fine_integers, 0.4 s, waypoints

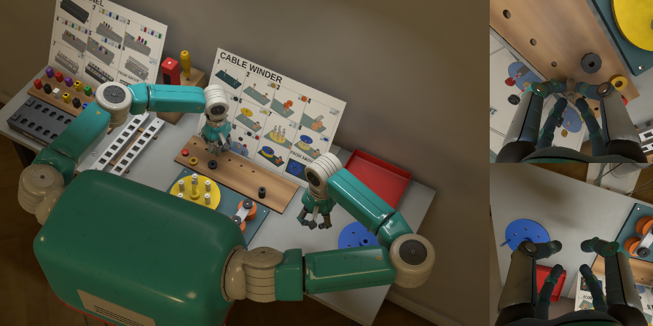R 332 -319 185, -1 -1 -100, 62 79 -1, 39, tips 0 -26 123, 26 0 123, 0 26 123, -26 0 123. L 532 50 55, -1 0 -100, -100 5 1, 21, tips 0 17 123, 18 0 123, 0 -18 123, -18 0 123. Base. Camera -544 -460 1675, 53 21 -82, 37 -93 1
33203,-31884,18486,-10245,-29634,135,3942,0,-2640,12273,2613,0,12275,0,2642,12273,-2643,0,12253,53203,4962,5520,21624,-22681,-72,2079,0,1663,12324,1790,0,12293,0,-1756,12322,-1788,0,12299,0,0,0

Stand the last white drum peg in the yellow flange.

33176,-31883,18497,-10243,-29634,135,3928,0,-2648,12272,2624,0,12271,0,2653,12268,-2653,0,12248,53177,4981,4909,21636,-22681,-61,1076,0,1225,12324,1242,0,12292,0,-1266,12321,-1198,0,12299,0,-3,2
